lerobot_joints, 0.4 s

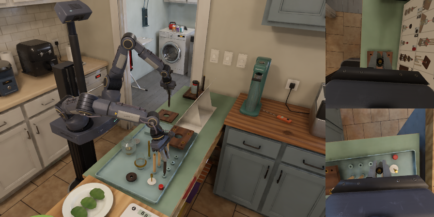R joints 7 59 31 59 -59 57 32, 703 -158 1008, 37 0 -93, 0 -100 0, 15. L joints -28 27 -62 106 -19 40 75, 399 454 1037, 1 37 -93, 100 0 1, 15. Torso joints 589. Base. Camera 1096 -921 1817, -41 75 -51, 87 49 2
{"right_j1.pos": 7.2, "right_j2.pos": 59.0, "right_j3.pos": 30.6, "right_j4.pos": 59.4, "right_j5.pos": -58.8, "right_j6.pos": 57.3, "right_j7.pos": 31.7, "right_grip.pos": 13, "left_j1.pos": -27.7, "left_j2.pos": 27.4, "left_j3.pos": -62.2, "left_j4.pos": 106.4, "left_j5.pos": -18.6, "left_j6.pos": 40.2, "left_j7.pos": 75.0, "left_grip.pos": 13, "t1.pos": 589.3, "forward.pos": 0.0, "left.pos": 0.0, "turn_left.pos": 0.0}

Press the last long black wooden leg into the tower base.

{"right_j1.pos": 0.5, "right_j2.pos": 62.5, "right_j3.pos": 34.6, "right_j4.pos": 51.2, "right_j5.pos": -58.2, "right_j6.pos": 62.9, "right_j7.pos": 23.4, "right_grip.pos": 0, "left_j1.pos": -45.9, "left_j2.pos": 25.1, "left_j3.pos": -69.1, "left_j4.pos": 112.7, "left_j5.pos": -22.5, "left_j6.pos": 45.0, "left_j7.pos": 86.0, "left_grip.pos": 0, "t1.pos": 587.9, "forward.pos": -0.1, "left.pos": -0.1, "turn_left.pos": 0.0}
